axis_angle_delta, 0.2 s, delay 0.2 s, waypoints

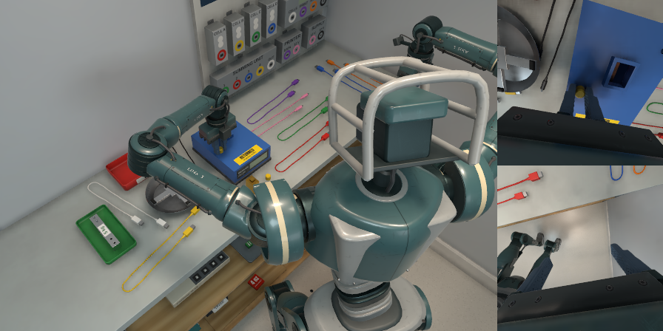R 463 -342 209, -1 0 -100, 50 -87 0, 110. L 481 264 87, 0 0 -100, 49 -87 0, 18. Base. Camera -384 357 1003, 64 -14 -76, -23 -97 -2

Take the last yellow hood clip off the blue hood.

right position: 0.0 0.0 0.1
left position: -0.1 0.1 0.0; rotation: -0.12 0.98 0.15 0.4; gripper: 0.0
base: 0.0 0.0 0.0
